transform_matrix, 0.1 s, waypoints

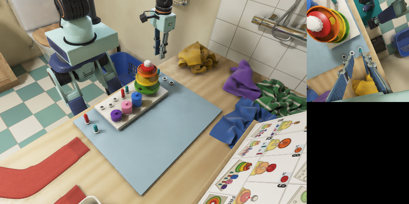R 342 214 154, -1 -1 -100, -99 17 1, 28. Base. Camera 839 -351 634, -46 50 -74, 70 71 4
matrix: -0.168 -0.986 -0.007 0.342 -0.986 0.168 -0.005 0.214 0.006 0.006 -1.000 0.154; gripper: 0.028
base: 0.000 0.000 0.000

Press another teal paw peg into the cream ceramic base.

matrix: -0.160 -0.987 -0.007 0.335 -0.987 0.160 0.004 0.224 -0.002 0.007 -1.000 0.101
base: 0.000 0.001 0.001
